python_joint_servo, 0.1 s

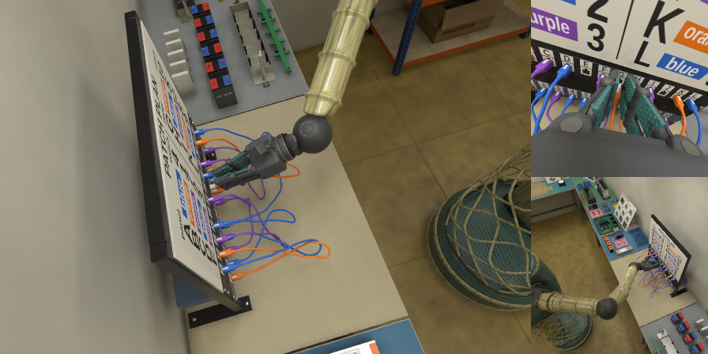R joints 114 50 50 98 19 48 104, 983 -379 1041, 93 -18 -34, -19 -98 0, 13. Torso joints 632. Base. Camera 981 39 1757, -11 -46 -88, -89 43 -12
arm.servo_j([1.984, 0.864, 0.866, 1.711, 0.331, 0.830, 1.814])
arm.gripper.move(0.013)
torso.move(0.632)
base.move(0.000, 0.000, 0.000)

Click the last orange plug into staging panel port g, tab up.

arm.servo_j([1.986, 0.863, 0.864, 1.706, 0.345, 0.822, 1.807])
arm.gripper.move(0.007)
